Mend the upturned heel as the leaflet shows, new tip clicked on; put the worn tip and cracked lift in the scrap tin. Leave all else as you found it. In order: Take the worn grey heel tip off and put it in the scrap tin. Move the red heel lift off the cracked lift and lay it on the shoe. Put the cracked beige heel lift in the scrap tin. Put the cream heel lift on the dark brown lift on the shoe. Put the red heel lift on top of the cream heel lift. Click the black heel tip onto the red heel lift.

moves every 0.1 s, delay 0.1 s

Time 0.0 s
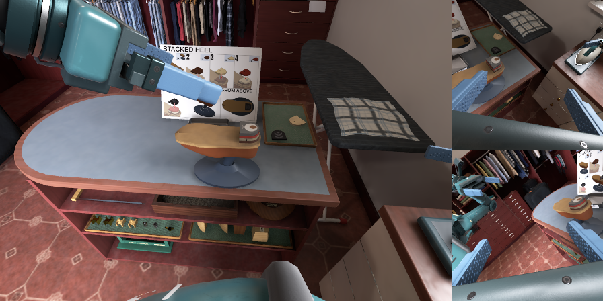C542 R574556305409508541540540582110e605600228 L488532319568556548559498419110e393546307

hold
B502499504
B508496513
B515492527
B523488541
B530486553
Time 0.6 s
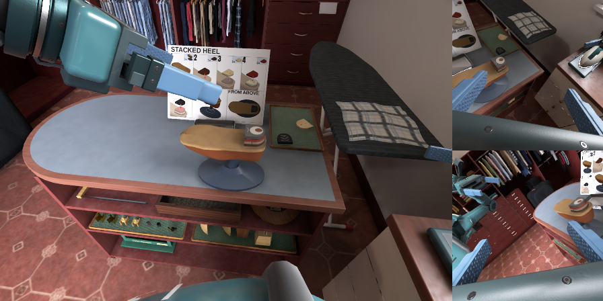C542 R574556305409508541540540582110e606600228 L488531319568556548559498419110e393546307

B536483561
B540482568
B542480574
B544480577
B544480576
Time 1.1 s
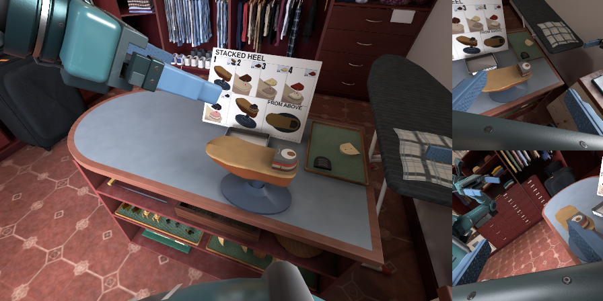C542 R574556305409508541540540582110e605600228 L488531319568556548559498419110e393546307

B542482572
B538483567
B533484559
B528486549
B521490538
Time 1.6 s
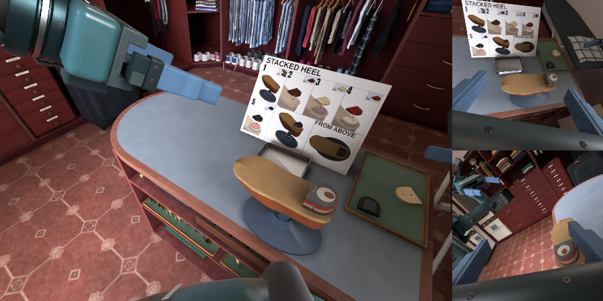C542 R574556305409508541540540582110e605600228 L488532319568556548559498419110e393546307

B514494525
hold
hold
hold
hold
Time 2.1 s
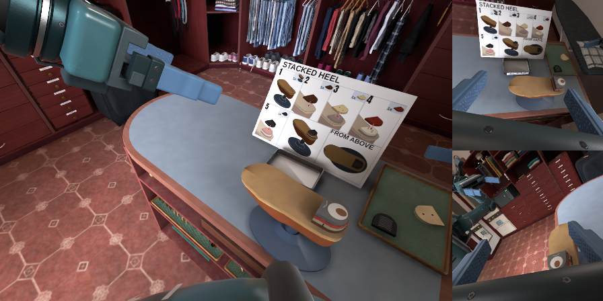C542 R574556305409508541540540582110e606600228 L488531319568556548559498419110e393546307

hold
R494507502498500493496
R487514504496500485489
R481521506495500478500
R477526507493500473494
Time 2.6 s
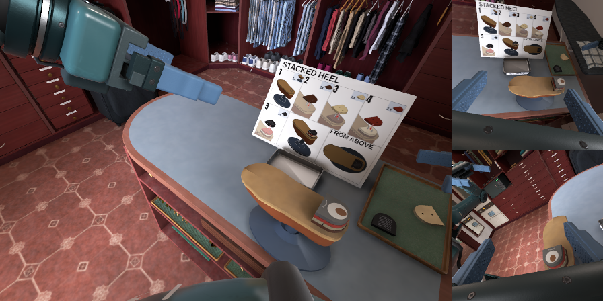C542 R569561307412527540547535581099e610596229 L488532319568556548559498419110e393546307

R475528508492499471500
R476529508492499470496e520474524
R477529508493500469500e513477532
R478528507494500469497e506479540
R480525507495500471500e499483544
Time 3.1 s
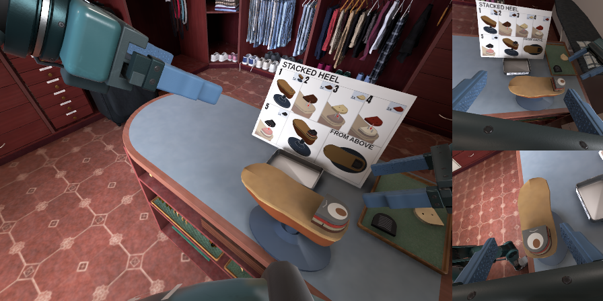C542 R556577311441574532561515578086e618583243 L488532319568556548559498419110e393546307

R483521506495500475500
R488514504496500481500e494487534
R492509503498500488500e498485522
R496504501499500494500e501490510
R499501500
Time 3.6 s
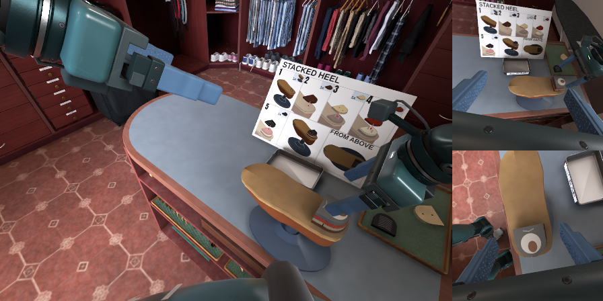C542 R550584313466590527563500578086e617577258 L488532319568556548559498419110e393546307

R500500500
hold
R500501500500500500489
R500509500
R499517500500500500488
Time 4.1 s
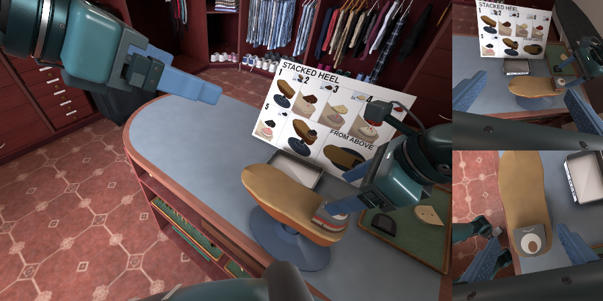C542 R550586313466590527563500578075e617577257 L488532319568556548559498419110e393546307

R499519500
R500516500
R500513500500501500500
R500511500
R500509500
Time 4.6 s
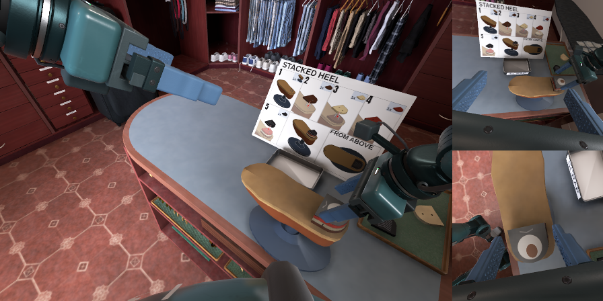C542 R550594313466590527563500577069e617580253 L488532319568556548559498419110e393546307

R500507500
R500505500
hold
hold
R500500500500500500472
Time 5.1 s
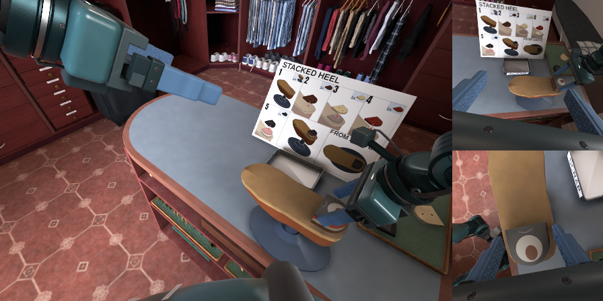C542 R550596313466590528563500577069e617581252 L488532319568556548559498419110e393546307

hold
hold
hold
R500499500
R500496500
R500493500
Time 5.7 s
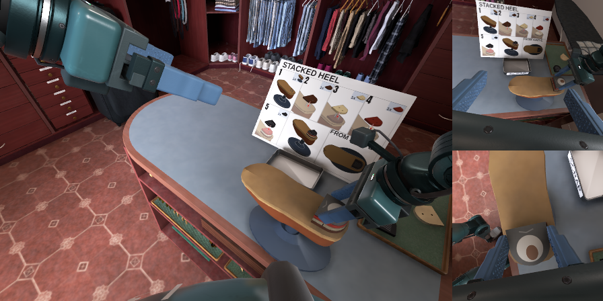C542 R550596312466590527563500577055e617581252 L488532319568556548559498419110e393546307

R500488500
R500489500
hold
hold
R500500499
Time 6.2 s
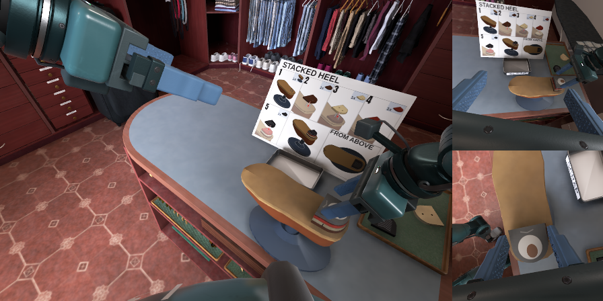C542 R550592313466590528563500577055e617579254 L488532319568556548559498419110e393546307

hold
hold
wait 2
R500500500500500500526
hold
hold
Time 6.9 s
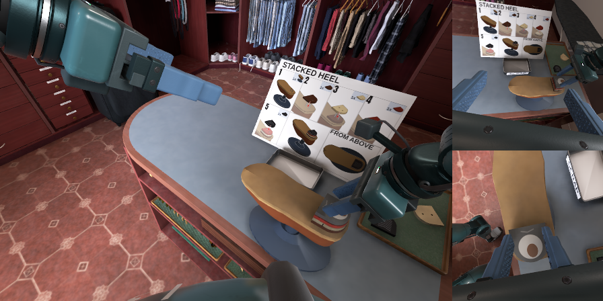C542 R550592312466590528563500577046e617579254 L488532319568556548559498419110e393546307

hold
hold
hold
hold
R500504500
R500508500
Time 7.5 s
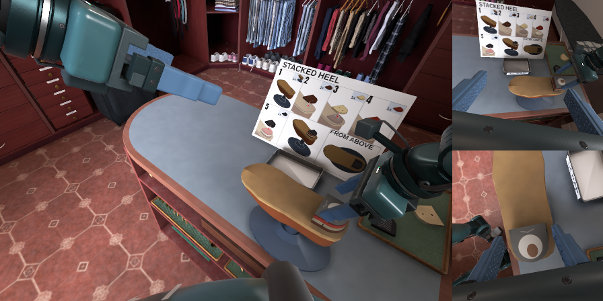C542 R550592312466590528563500577067e617580253 L488532319568556548559498419110e393546307

R500510500
R500509500500501500500
hold
hold
hold
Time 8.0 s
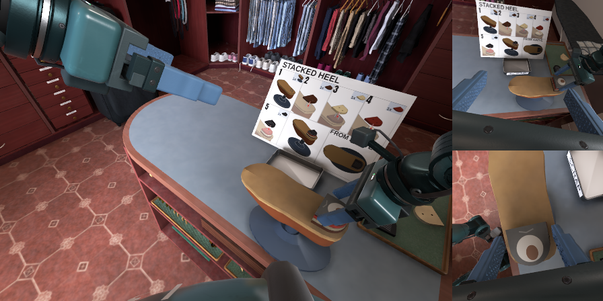C542 R550596312466590528564500577067e617581252 L488532319568556548559498419110e393546307

R500500500501500500474
hold
R501500500500500500500
hold
R500500500
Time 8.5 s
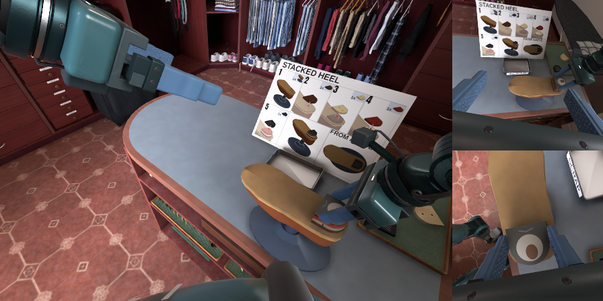C542 R550596312466590528564500577055e617581251 L488532319568556548559498419110e393546307

hold
R500499500
R500495500
R500491500
R499489500
R499491500
R500495500
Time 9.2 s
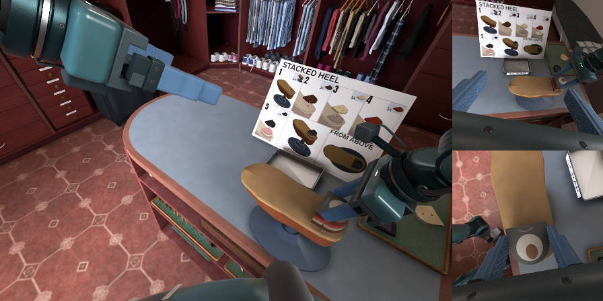C542 R550592312466590528564500577055e617579254 L488532319568556548559498419110e393546307

hold
hold
R500500500
R500497506500501500500
R500492517500503500500
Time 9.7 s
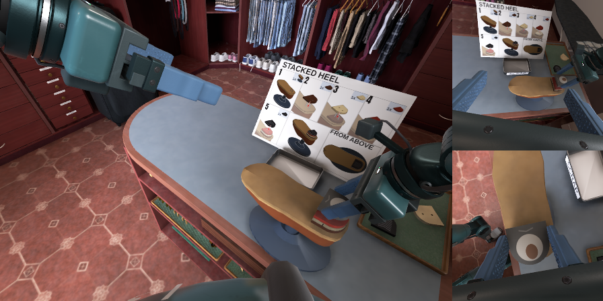C542 R550591313466590528564500576055e617579254 L488532319568556548559498419110e393546307

R500490531500505500500
R500494544500508500500
R500505550500509500500
R500521550500510500500
R501532549501510500500
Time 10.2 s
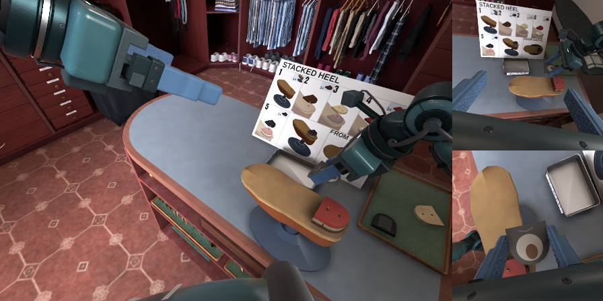C542 R550592335471590531574501567055e609578268 L488532319568556548559498419110e393546307

R501537548501510500500
R501538547501510500500
R500538547501510500500
R501538547501510500500
R501538548501510499500
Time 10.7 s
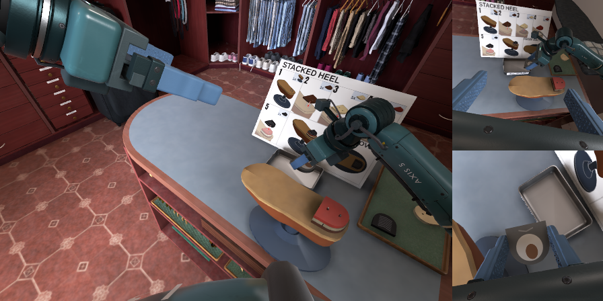C542 R550612360476590536585501553055e597582276 L488532319568556548559498419110e393546307

R501536546501509499500
R500531540501508500500
R501526532501507500500
R501519523501505500500
R501511515501503500500
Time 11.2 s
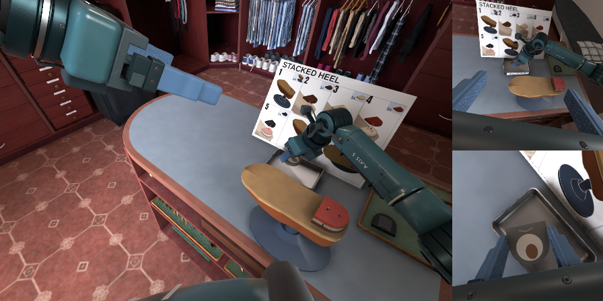C542 R550628379482590539591500541055e583580286 L488532319568556548559498419110e393546307

hold
R500501501
hold
hold
R501511500
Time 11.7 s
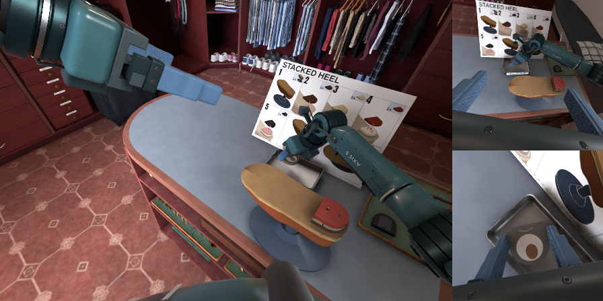C542 R550629381482590540592500540055e581580287 L488532319568556548559498419110e393546307

R503521500
R502524499
R501520500
R501516500
R501513500500500500514
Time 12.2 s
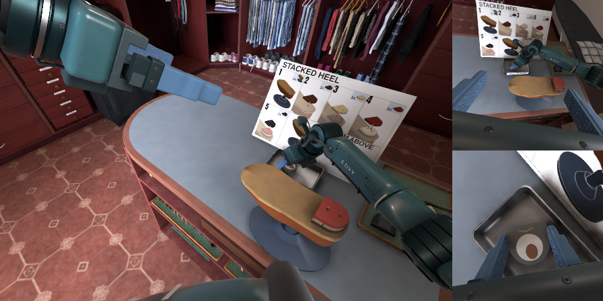C542 R551639380482590540591500540055e579582286 L488532319568556548559498419110e393546307

R500508500500500500508
hold
hold
hold
hold
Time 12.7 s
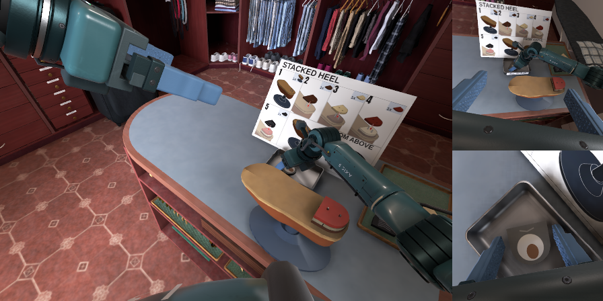C542 R551641380482590540591500540063e578582286 L488532319568556548559498419110e393546307

hold
hold
R500486500e502500499
R500472499
R500464493500498500503
R499462485500497500507
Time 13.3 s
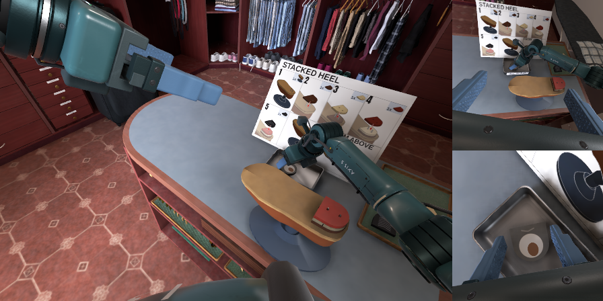C542 R551634380482590540591500541064e581582286 L488532319568556548559498419110e393547307

R499460472500494500500
R498459462499491500505
R499459456499490500500
R498458455500490500505
R498459455499490500500e524497484
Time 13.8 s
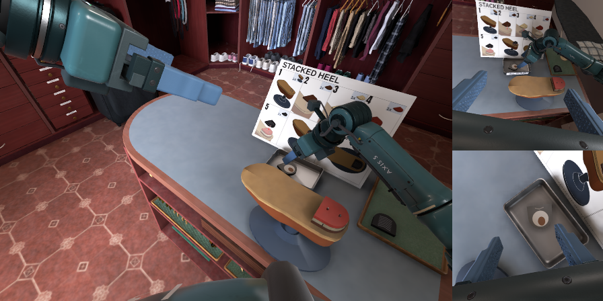C542 R551612363478590538585499552079e597581277 L488532319568556548559498419110e393547307

R498459455499490500505e520495487
R498460454499490500500
R499463452499490500500
R499472447499489500500
R499482444499489500500
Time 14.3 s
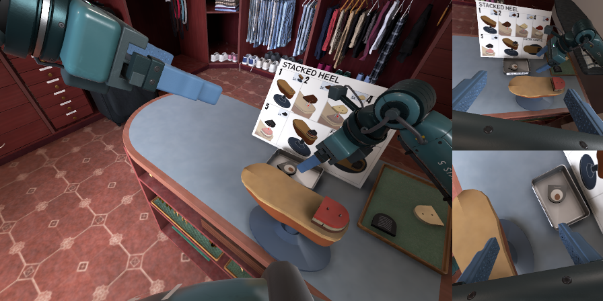C542 R550591338472590533575499566085e609578269 L488532319568556548559498419110e393546307

R499492446499490501500
R499498452499492501503
R499500464499494500500e510503480
R499500476499496500500
R499501488
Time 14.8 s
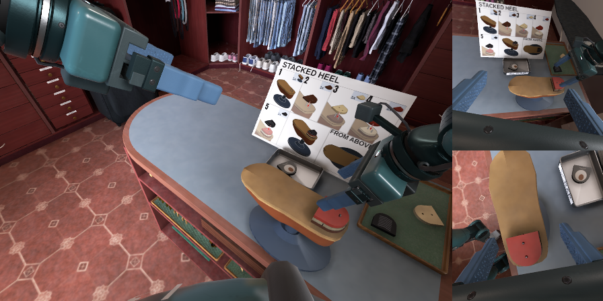C542 R550587314467590529564499576088e616578257 L488532319568556548559498419110e393546307

hold
hold
R500500500
hold
hold
R500510500500500500486
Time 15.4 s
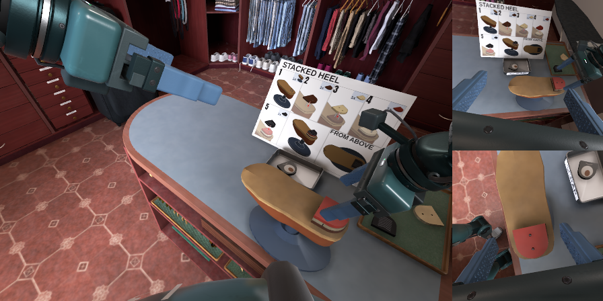C542 R550587312466590528564500577088e616578256 L488532319568556548559498419110e393546307

R500520500500499500484
R500522500
R501516500
R500512500
R500510500
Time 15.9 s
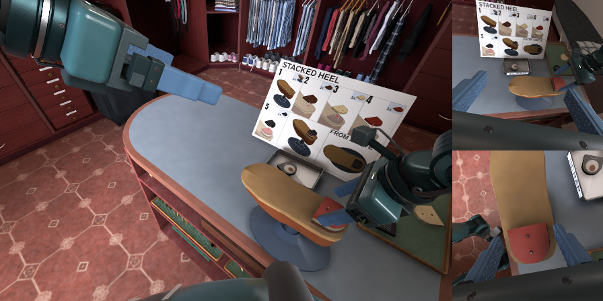C542 R550596312466590527563500578072e617581251 L488532319568556548559498419110e393546307

R500506500
hold
hold
R500500500500500500472
hold
hold
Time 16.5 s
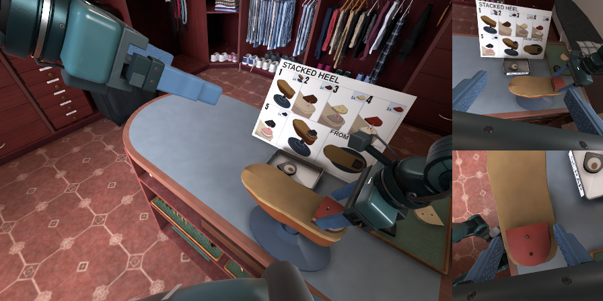C542 R550598312466590527563500578063e617582251 L488532319568556548559498419110e393546307

hold
hold
hold
R500499500
R500495500
R500491500
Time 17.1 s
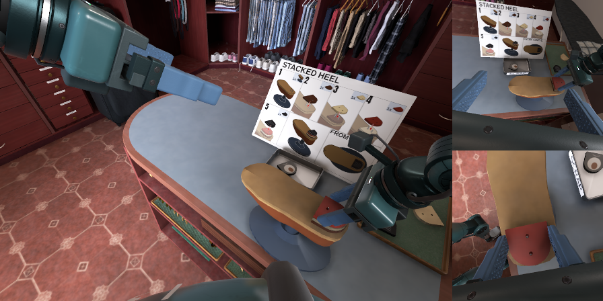C542 R550597312466590527563500578057e617582251 L488532319568556548559498419110e393546307

R500487500
R500486500
R499490500
hold
R500500500
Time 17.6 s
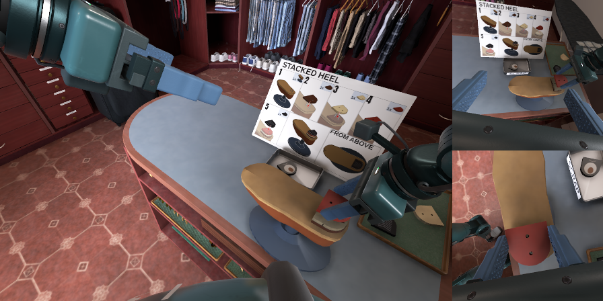C542 R550592312466590527563500578057e617580254 L488532319568556548559498419110e393546307

hold
hold
hold
R489500510
R476501520
R466504528
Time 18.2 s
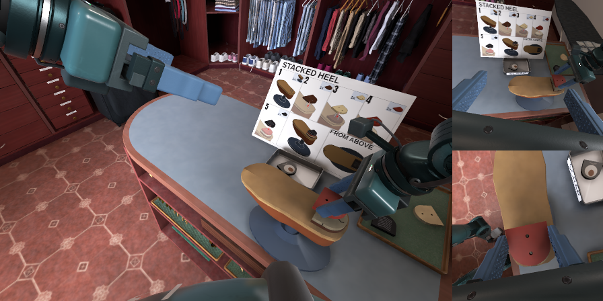C542 R545592317466590527563500578057e612581260 L488532319568556548559498419110e393546307

R464508530
R471510524501501500500
R481511516
R490511509501500500500
R496511504
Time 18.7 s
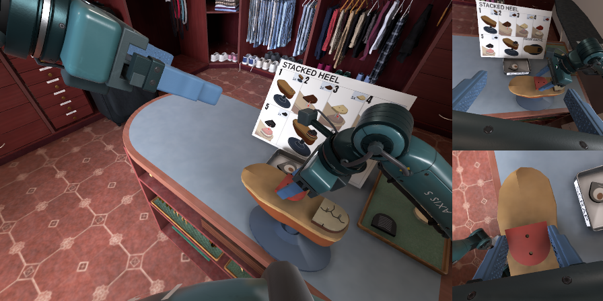C542 R532598327467590528563499577057e602584271 L488532319568556548559498419110e393546307

R499511501
R500510500
hold
R500502500
hold
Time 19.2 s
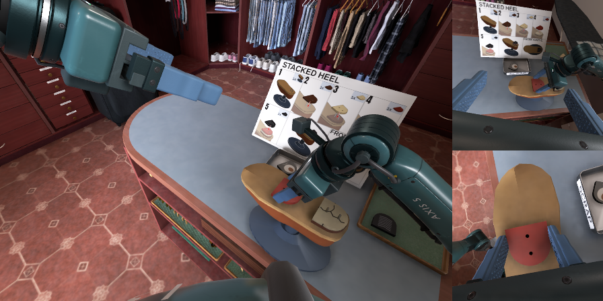C542 R532602327467590528563499577057e602585269 L488532319568556548559498419110e393546307

hold
R500500500500500500514
R500500500500500500509
hold
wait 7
R502489498500500500503e499499502
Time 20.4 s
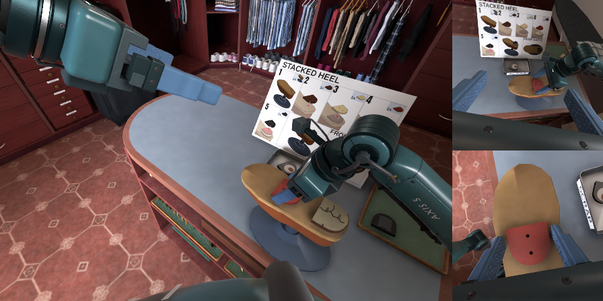C542 R532602327467590528563499577066e602585269 L488532319568556548559498419110e393546307

R507479494500500500516
R519478484
R531484475500500500511
R534487472
R530489474499500501503
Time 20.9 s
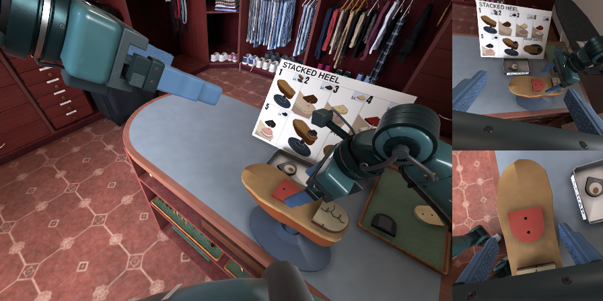C542 R541593320467590528563499577087e611581262 L488532319568556548559498419110e393547307

R523492480
R515495487
R508498494
hold
R500500500
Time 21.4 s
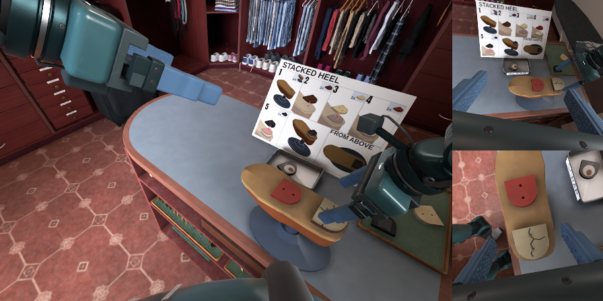C542 R550590312466590528563500577090e617579255 L488532319568556548559498419110e393547307

hold
R500502500500500500486
R500511500
R500520500500500499486
R500520500
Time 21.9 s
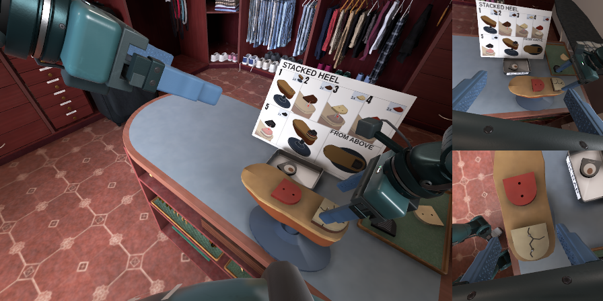C542 R550594312466590527563500577074e617580253 L488532319568556548559498419110e393546307

R500515501
R500512500
R500510500
R500506500
hold
